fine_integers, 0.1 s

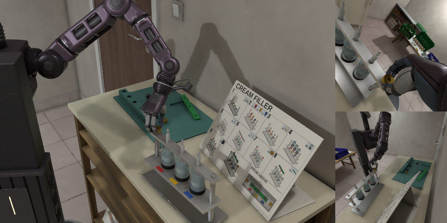R -118 -517 203, 0 -1 -100, -78 63 -1, 20, tips 14 23 104, 20 55 105, 5 57 104, -9 36 47, -18 35 43. Base. Camera -1101 -492 862, 85 -5 -52, -7 -100 -1
-11756,-51662,20297,13498,-28327,159,2009,1402,2340,10410,1983,5506,10507,531,5712,10448,-868,3635,4710,-1833,3544,4296,0,0,0

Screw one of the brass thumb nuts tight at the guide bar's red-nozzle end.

-11700,-51444,20227,5582,-30940,47,488,1448,4835,9433,1777,4287,10106,478,4476,9955,-878,3655,4699,-1799,3542,4301,9,-3,2
